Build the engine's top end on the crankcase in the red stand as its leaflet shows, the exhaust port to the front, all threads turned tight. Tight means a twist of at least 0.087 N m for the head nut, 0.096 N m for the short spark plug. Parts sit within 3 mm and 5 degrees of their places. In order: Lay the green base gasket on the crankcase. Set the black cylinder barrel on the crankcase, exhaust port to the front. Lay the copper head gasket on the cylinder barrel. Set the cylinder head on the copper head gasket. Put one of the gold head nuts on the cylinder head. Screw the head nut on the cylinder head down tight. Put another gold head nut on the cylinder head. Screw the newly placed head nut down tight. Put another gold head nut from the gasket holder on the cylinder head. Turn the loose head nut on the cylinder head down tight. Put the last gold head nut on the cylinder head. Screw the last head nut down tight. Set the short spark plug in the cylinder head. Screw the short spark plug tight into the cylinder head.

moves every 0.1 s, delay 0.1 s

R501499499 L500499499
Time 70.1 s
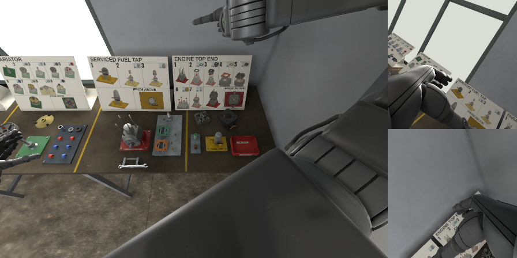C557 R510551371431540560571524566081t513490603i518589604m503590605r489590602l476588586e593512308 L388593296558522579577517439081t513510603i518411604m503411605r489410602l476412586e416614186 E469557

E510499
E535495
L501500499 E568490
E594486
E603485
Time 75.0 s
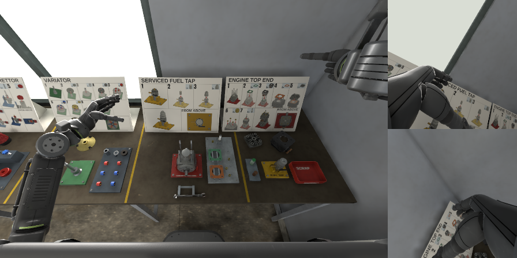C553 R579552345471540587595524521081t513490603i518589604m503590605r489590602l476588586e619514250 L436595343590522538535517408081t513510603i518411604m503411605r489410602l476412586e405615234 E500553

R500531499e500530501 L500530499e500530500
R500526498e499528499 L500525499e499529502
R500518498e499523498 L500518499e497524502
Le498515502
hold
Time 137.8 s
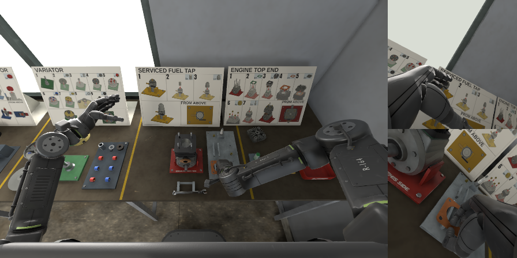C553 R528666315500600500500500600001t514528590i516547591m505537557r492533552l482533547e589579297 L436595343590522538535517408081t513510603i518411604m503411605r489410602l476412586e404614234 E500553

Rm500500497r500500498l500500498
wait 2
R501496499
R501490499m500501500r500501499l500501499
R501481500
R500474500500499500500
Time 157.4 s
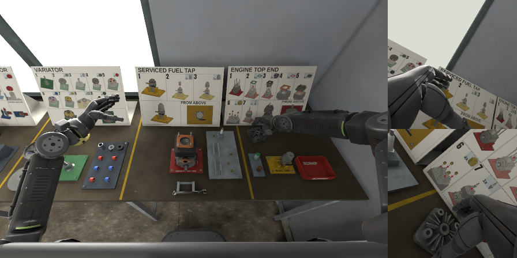C553 R581659366500600499468501595081t513489603i518589604m503590606r490590602l477585587e603564292 L436594343590522538535517408081t513510603i518411604m503411605r489410602l476412586e404614234 E500553

R498521498
R500515499
hold
hold
Rt500507501i500494501m500497499r500497500l500497502
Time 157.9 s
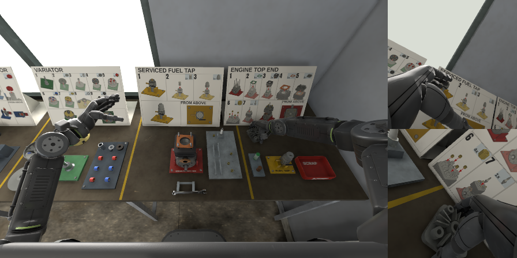C553 R580666366500600499468501595081t513489603i518589604m503589605r490590602l477585587e601572292 L436594343590522538535517408081t513510603i518411604m503411605r489410602l476412586e404614234 E500553

Rt500513501i500488501m500492500r500492500l500492504
R499500499t499515501i500485501m500488500r500489500l500489504
Rt499505501i500494501m500487501r500489500l500490503
Rt500499500i500500501m500487500r500499500l500493501
Rt500509501i500495501m500499500l499500500
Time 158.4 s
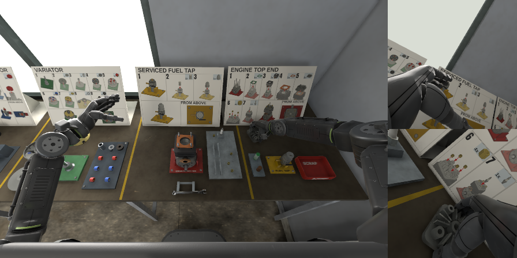C553 R580666367500600500468500595073t513496604i518581605m503582605r490581602l477574592e601572292 L436594343590522538535517408081t513510603i518411604m503411605r489410602l476412586e404614234 E500553

Rt501526500i500489500m501499500r500499500l500505499
Rt501539497i499482500m501495500r500496500
Rt502541496i499479500m501491501
Ri499477500m500489500r500494501l500499500
Rt501539495
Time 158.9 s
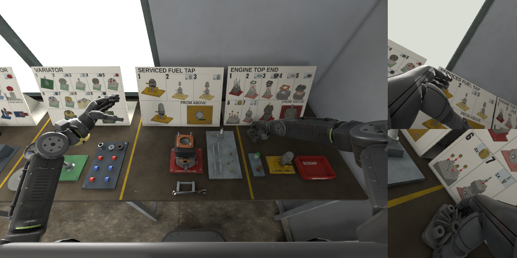C553 R580666367500600500468500595070t513498604i517581605m503581605r489582602l477575591e601572292 L436594343590522538535517408081t513510603i518411604m503411605r489410602l476412586e404614234 E500553

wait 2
R500493499
R499486499
R500472499e511480497
R499459498e518475490
R500443498e525473483
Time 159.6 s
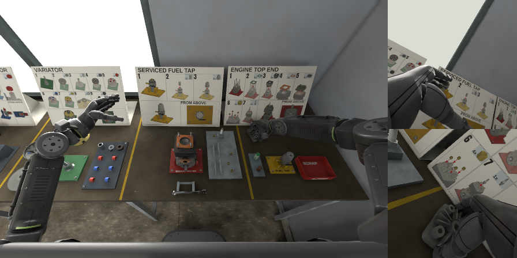C553 R580662366500600499468501595070t514499604i517581605m503582605r489582602l477575591e603567291 L436594343590522538535517408081t513510603i518411604m503411605r489410602l476412586e404614233 E500553

R499431498e527471480
R497424498e525468480
R492423496500499500500t499539495i500477500m501489500l500501500e521468482
R482430493500497500500e515470486
R473442489500493500500e510476490
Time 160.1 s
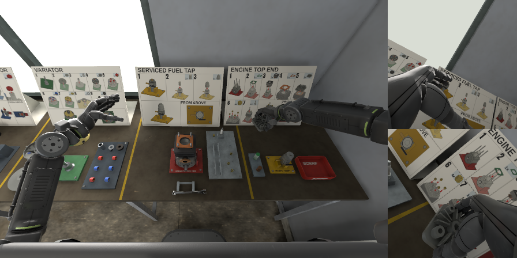C553 R580640366500600500468500595070t513499604i517581605m503582605r489582602l477576591e611558285 L436594343590522538535517408081t513510603i518411604m503411605r489410602l476412586e404614234 E500553

R469457487500487501500e506484494
R468471487500481501500e503490498
R466482486500477501500e499496502
R462488485500475500500e496498506
R457490483500474500500e494500508
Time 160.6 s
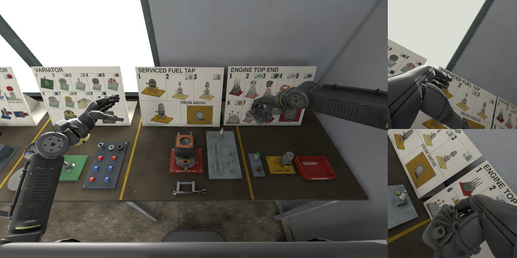C553 R569624363500600500453500588070t512499604i518581605m503582605r489582602l477576591e614551282 L436594343590522538535517408081t513510603i518411604m503411605r489410602l476412586e404614234 E500553

R453491481500474500500e492501510
R451491480500474500500e491501512
R450491480500474501500e488502515
R450491480500474501500
R450491480500474501500t502539495
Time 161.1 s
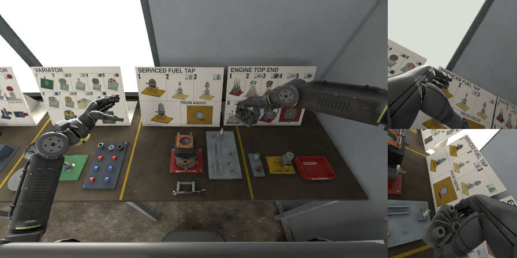C553 R552621356500600500426500567070t512499604i518581605m503582605r489582602l477576591e611551285 L436595343590522538535517408081t513510603i518411604m503411605r489410602l476412586e404614234 E500553

R450491480500474500500
R451491480500474500500
R450491480500474500500
R450491480500474501500e477502521
R450491481500474501500
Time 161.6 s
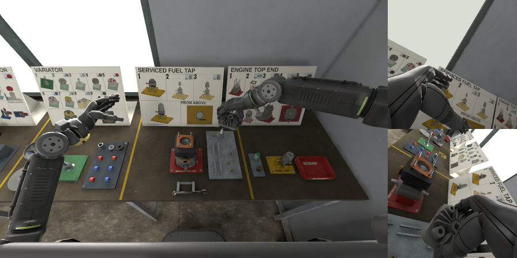C553 R533618349500600500408500538070t513499604i518581605m503582605r489582602l477576591e605552291 L436594343590522538535517408081t513510603i518411604m503411605r489410602l476412586e404614234 E500553

R451491481500475501500
R455492482500476500500
R460493483500479500500
R472495488500485500500
hold
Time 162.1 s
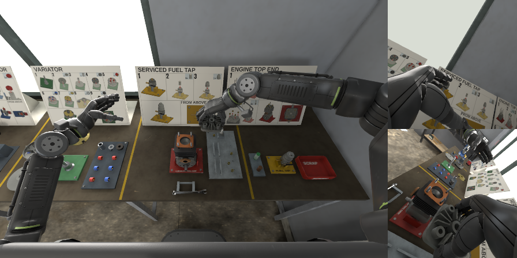C553 R514615342500600500400500504070t513499604i518581605m503582605r489582602l477576591e594553300 L436594343590522538535517408081t513510603i518411604m503411605r489410602l476412586e404614234 E500553

hold
hold
R501498498500500501500
hold
hold
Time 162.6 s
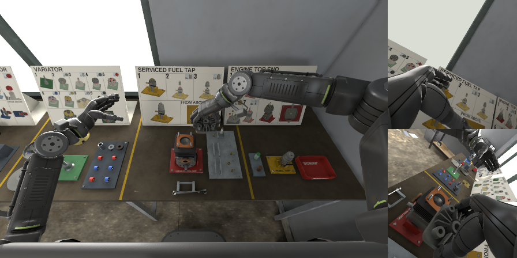C553 R511614341500600500400500499070t513499604i518581605m503582605r489582602l477576591e593553301 L436594343590522538535517408081t513510603i518411604m503411605r489410602l476412586e404614234 E500553

R489498492
R477498486501500500500e488494507
R466498479502500500500e483490510
R461498477503501500500e479489512
R461498476e479491511
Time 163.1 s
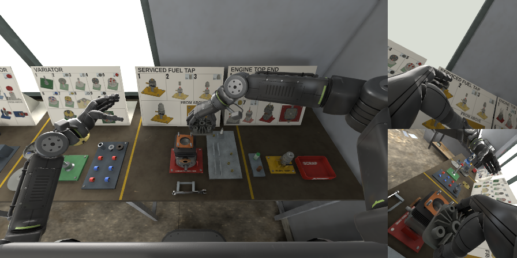C553 R506615338500600500400500499070t513499604i518581605m503582605r489582602l477576591e590553302 L436594343590522538535517408081t513510603i518411604m503411605r489410602l476412586e404614233 E500553

R464499477502500501500e477492511
R471500481502500501500
R480502486
R488504492
R495507495
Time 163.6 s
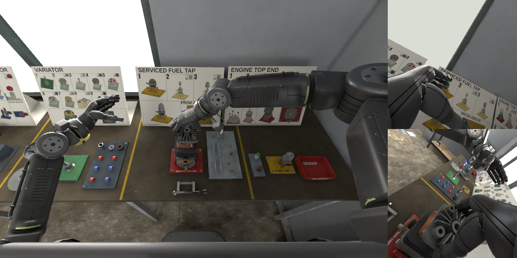C553 R493615330499600503400499500070t513499604i518581605m503582605r489582602l477576591e583549306 L436595343590522538535517408081t513510603i518411604m503411605r489410602l476412586e404614233 E500553

R498506497
hold
hold
hold
hold
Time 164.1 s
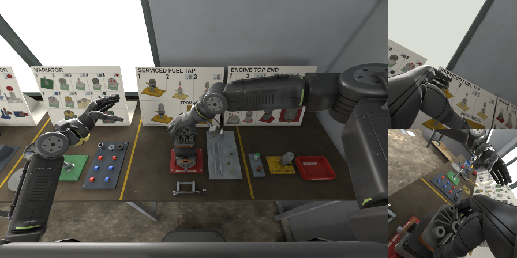C553 R492617329499600504400499500070t513499604i518581605m503582605r489582602l477576591e582550306 L436595343590522538535517408081t513510603i518411604m503411605r489410602l476412586e404614233 E500553

hold
hold
R502499498
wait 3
R501498499
hold
hold
R501499499
R501500499
R501501499t503538495m499489500r501494500
R501502499
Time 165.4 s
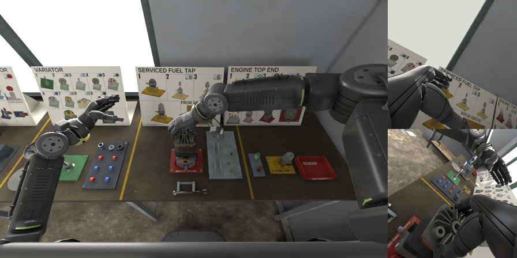C553 R492617329499600504400499500070t513499604i518581605m503582605r489582602l477576591e582550306 L436595343590522538535517408081t513510603i518411604m503411605r489410602l476412586e404614233 E500553

R501503499
R501503499
R501503499501500500500t500538495r501494501
R500503498
hold
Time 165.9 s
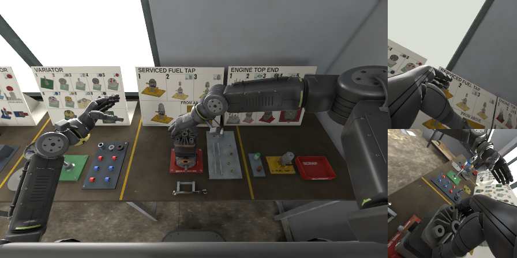C553 R492619330499600504400499500070t514499604i518581605m502582605r490582602l477576591e582551307 L436595343590522538535517408081t513510603i518411604m503411605r489410602l476412586e404614234 E500553

R501502499
Rt499538495r501495500
R501499499
hold
hold
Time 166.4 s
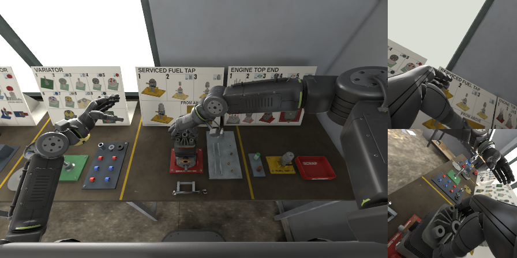C553 R492620329499600504400499500070t514499604i518581605m502582605r490582602l477576591e582552307 L436594343590522538535517408081t513510603i518411604m503411605r489410602l476412586e404614234 E500553

R501502499
R501506499
R501512499
R501515499
R501515499t499538495m501489500r500493501
R501513499
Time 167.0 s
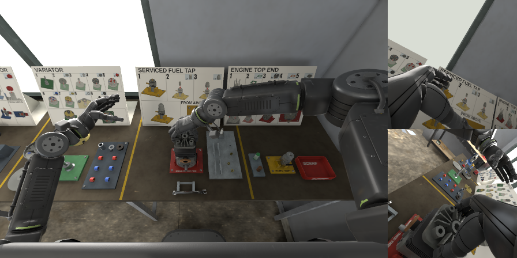C553 R492623329499600504400499500070t513499604i518581605m502582605r490582602l477576591e581553307 L436595343590522538535517408081t513510603i518411604m503411605r489410602l476412586e404614234 E500553

R501511499
R501509499
R501506499
hold
R501501499
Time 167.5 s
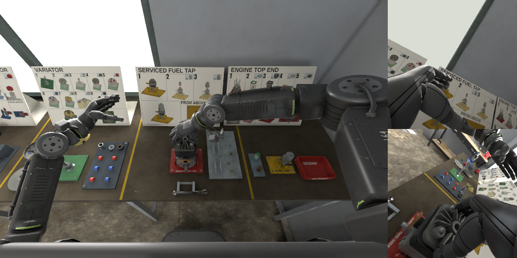C553 R492627329499600504400499500070t512499604i518581605m503582605r490582602l477576591e581556307 L436595343590522538535517408081t513510603i518411604m503411605r489410602l476412586e404614234 E500553

hold
R501501499500500500500
Rt501538495r500494501
R501499499
Rt503537494r500496500l500499500
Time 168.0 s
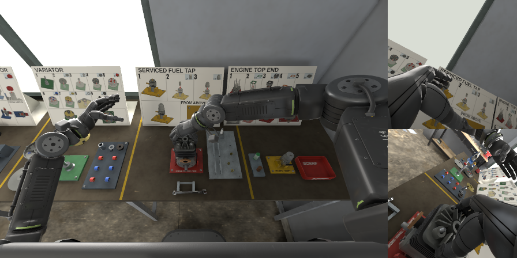C553 R492627330500600504400500500065t511502605i518579605m503580605r490581603l477576591e580556307 L436595343590522538535517408081t513510603i518411604m503411605r489410602l476412586e404614234 E500553

Rt504538493i499477499m500489499l500497501
Rm500488499l500497501
Rt503538493i500476499r500496500
Rt501525498i500484500m500492500r500497500
Rt500506500i500497500m500498500r500499500l500501500
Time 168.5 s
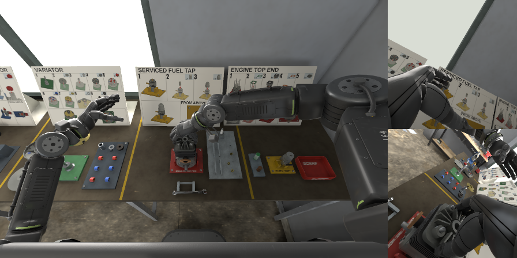C553 R492627329500600504400500500064t513503605i518579605m503579605r490580602l476573592e581556307 L436595343590522538535517408081t513510603i518411604m503411605r489410602l476412586e404614234 E500553

Rt499499500i500501500m500501500r500502500l500503499
R501500499t499498500i500503500m500503500r500503500l500505499
Rt500497500i500503500m500504500r500504500l500505498
Rt500497500i500503500m500504500r500504500l501504499
Rt500492499i500504500m500507500r500506500l500508496
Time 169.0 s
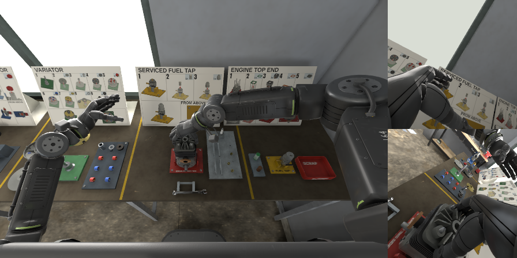C553 R492627329499600504400500500074t513498604i517583605m503584605r490584602l476579590e581556307 L436595343590522538535517408081t513510603i518411604m503411605r489410602l476412586e404614234 E500553

Rt500491498i500505500r500505500l500508496
Rt500493499i500505499m501504500r500504500l500508496
Rt500497500
Ri500501500
hold
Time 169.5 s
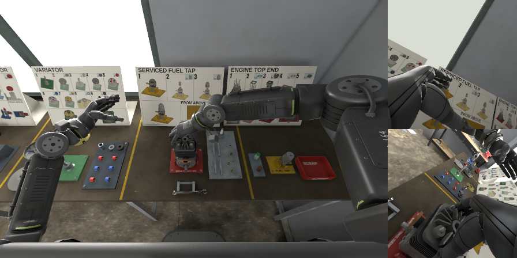C553 R492627329499600504400500500081t512488603i517590604m504590605r490590602l477588586e581556307 L436595343590522538535517408081t513510603i518411604m503411605r489410602l476412586e404614234 E500553

R501495499
R501483499
R501470499
R500462498
R500463498
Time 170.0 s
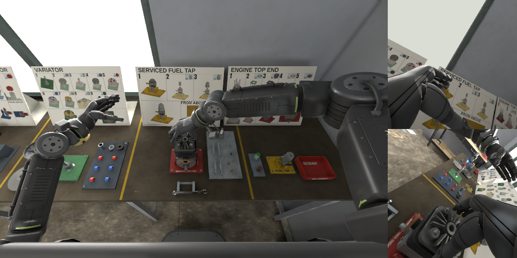C553 R492621330499600504400499500081t513489603i517589604m504590605r490590602l477588586e582553306 L436595343590522538535517408081t513510603i518411604m503411605r489410602l476412586e404614234 E500553

R500473498
R501485499
hold
hold
hold
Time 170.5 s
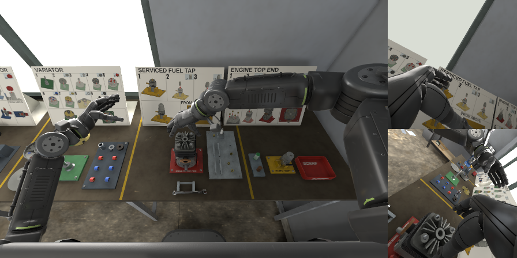C553 R492614329499600504400500500081t513489603i517589604m504590605r490590602l477588586e583550306 L436595343590522538535517408081t513510603i518411604m503411605r489410602l476412586e404614234 E500553

hold
Rm500498500
Ri498500500m500483498r500489501l500497502
Ri497500500m500460486r500466495l502477506
Ri496500499m501453466r501448473l505453495
Rm502467462r502457458l505450471
Rm501487473r502480461l503470461
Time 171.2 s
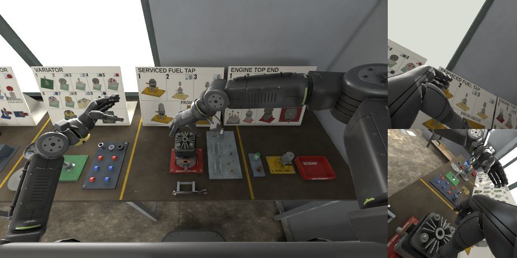C553 R492614329499600504400499500068t513489603i514588604m504549590r490554595l479562591e583550306 L436595343590522538535517408081t513510603i518411604m503411605r489410602l476412586e404614234 E500553

Rr501496479
Rm500500496l500501488
Rr500500497l501500498
Rr500500499l501500498
hold
hold
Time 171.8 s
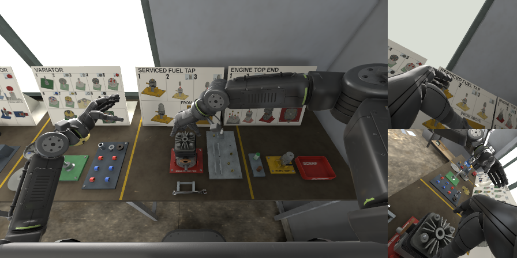C553 R492614329499600504400499500060t512489603i513586605m505537563r492533556l482532552e583550306 L436595343590522538535517408081t513510603i518411604m503411605r489410602l476412586e404614234 E500553

Rl500501499
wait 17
R516499496500504500500t500508501i499496500e513494494
R533500493500508500500t500511498i499491495e529492486
R552501489499512500500t500514493i500489491e544490476
R563503486499514500500t500513487i500491488
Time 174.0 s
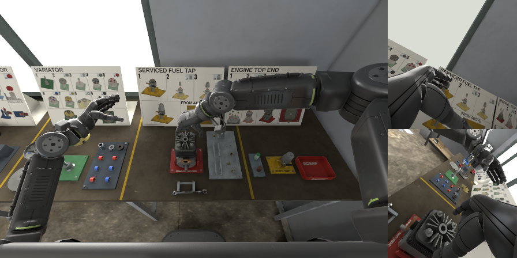C553 R499615328500600504400499506043t513501601i512575602m505537563r492533556l482533550e590548303 L436595343590522538535517408081t513510603i518411604m503411605r489410602l476412586e405614233 E500553

R568509485499515500500t500511489i501491489
R568516485498516500500t501511493i501490494
R563528486498518500500t501510498i501490498
R557540487498519500500t501511499i501490500
R549550489498520500500t500503499i501496499m500500499r500501499l500500499
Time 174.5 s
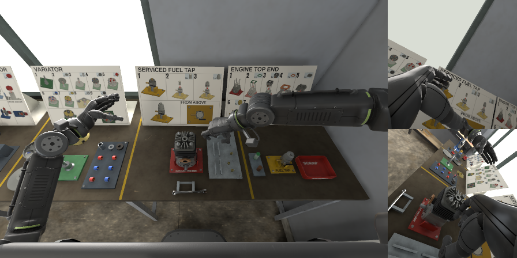C553 R521619324500600503403499525020t514517591i514562592m505537563r492533556l482533550e606548291 L436594343590522538535517408081t513510603i518411604m503411605r489410602l476412586e404614234 E500553

R544556490499519500500t499496500i500498500m500499500l500500499e521525474
R540560491499518500500t500497500i500498500l500500501
R537561491499517500500t500501500l500500501
R535560491499517500500t501504500r500500501
R530557492499516500500t501505500m500501500
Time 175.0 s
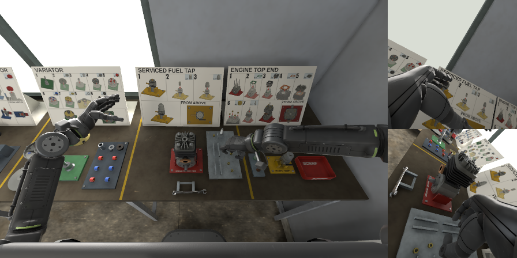C553 R538642321500600501412499548016t514518590i514557592m505536562r492534555l482533550e615559281 L436595343590522538535517408081t513510603i518411604m503411605r489410602l476412586e404614234 E500553

R521552494499514500500t501504499i501495498m500501499r500499500l500500499
R513545496500511499500t501511496i502488495m500500498r500500497l500500498
R506531497500507499500t499500500i500499500m500500501r499500500l501500500
Rt500498501i499505502m500500501r500500501l500500501
R501507499500502500500l500500501
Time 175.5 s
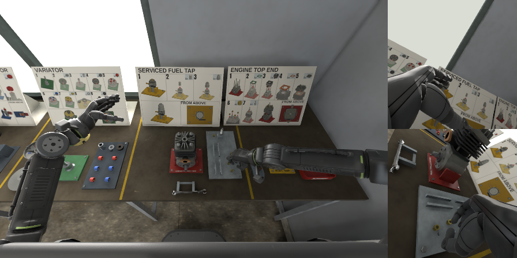C553 R545660320500600500421500561008t514524590i515553591m505536562r491534555l482533550e615573275 L436595343590522538535517408081t513510603i518411604m503411605r489410602l476412586e404614234 E500553

R500502499
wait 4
R499499499
R499499500
hold
hold
hold
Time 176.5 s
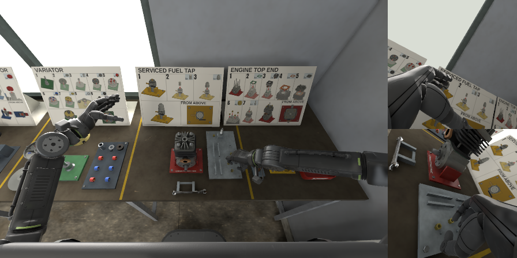C553 R544660320500600499422500562012t515522590i514557592m505536562r492534556l482533550e615573275 L436595343590522538535517408081t513510603i518411604m503411605r489410602l476412586e404614234 E500553

R499501497503503497500
R498503496506507494500
R497504495509511490500
R496504495511514488500
R496504496512515488500
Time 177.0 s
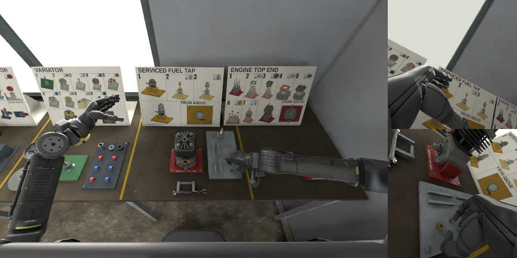C553 R544662319507600504426502567012t515522590i514557592m505536562r492534556l482533550e615577273 L436595343590522538535517408081t513510603i518411604m503411605r489410602l476412586e404614234 E500553

R496504496513516488500
R496504497513515488500
R496504496512514489500
R497505497509511491500
R498507497506507494500
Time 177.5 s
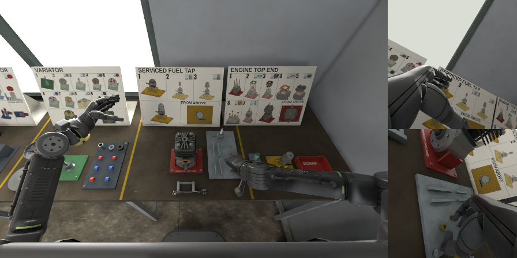C553 R543663318524596517441501580012t515522590i514557592m505536562r492534556l482533550e612587270 L436595343590522538535517408081t513510603i518411604m503411605r489410602l476412586e404614234 E500553

R499511498
R500513498
R500510499
R500506499
hold
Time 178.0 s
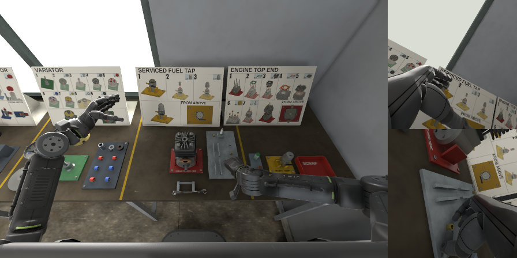C553 R543667318528594519444500583012t515522590i514557592m505536562r492534556l482533550e608592269 L436595343590522538535517408081t513510603i518411604m503411605r489410602l476412586e404614234 E500553

Rt500502500i500497500
Rt500505500i501495500
hold
Ri501495500
Ri500495500
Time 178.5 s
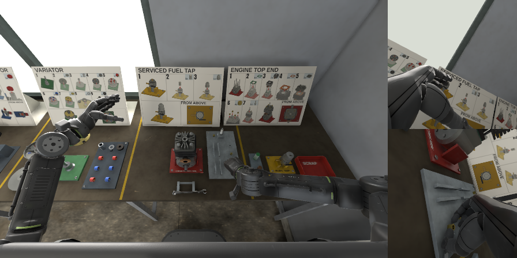C553 R543667318528594519444500583006t515526590i515552591m505536562r492534556l482533550e608592270 L436595343590522538535517408081t513510603i518411604m503411605r489410602l476412586e404614234 E500553

Rt500501500i500495500
Rt500502500i500495500
Rt500500501i500497500
Rt500501499i500499499
Rt501504498i501497498m500500498r500500498l500500498
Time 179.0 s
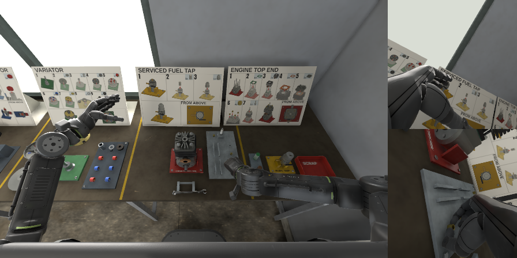C553 R543667318528594519444500583002t515527591i515548592m505536562r492534556l482533550e608592270 L436595343590522538535517408081t513510603i518411604m503411605r489410602l476412586e404614234 E500553

Rt501506497i501495497m500500497l501500498
Rt501504498i501496498r500500497
Rt500503499i500496499m500500497l501500498
Rt500502499i500497499r500500498
Rm500500497r500500498l500500498
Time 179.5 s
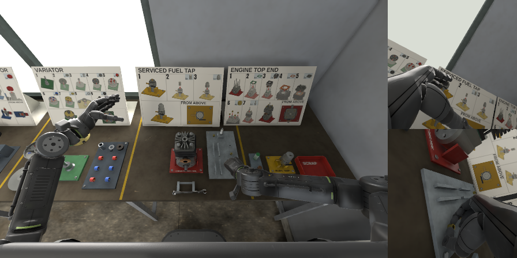C553 R543667318528594519444500583001t515528590i515547591m505537558r492534552l483533547e608592270 L436595343590522538535517408081t513510603i518411604m503411605r489410602l476412586e404614234 E500553

hold
Rr500501499l500501499
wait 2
R500495499e501496503
R500490499e502494504
R500482499
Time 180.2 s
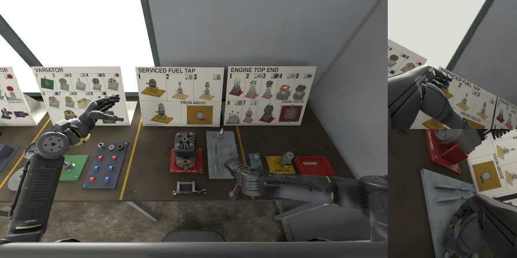C553 R543667318528594519444500583002t515528590i515547591m505537556r492534551l482534546e608592270 L436595343590522538535517408081t513510603i518411604m503411605r489410602l476412586e404614234 E500553

R499474500
R494464500500498500500
R488454501500495500500
R480446502500492500500
R473440503500489500500t500504499r499501499l500500499e499480519
